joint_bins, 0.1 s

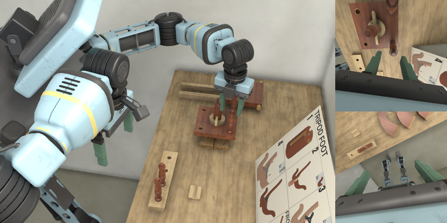R joints 146 21 -83 107 -58 98 -90, 363 -39 359, 0 0 -100, 0 -100 0, 110. L joints 114 61 -79 94 89 -99 119, 521 395 183, 0 0 -100, 100 -6 0, 46. Torso joints 412. Base. Camera 745 -603 1018, -31 70 -64, 91 40 0

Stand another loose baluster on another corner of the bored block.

128 128 128 128 128 128 128 255 128 127 130 141 130 127 133 107 128 128 128 128
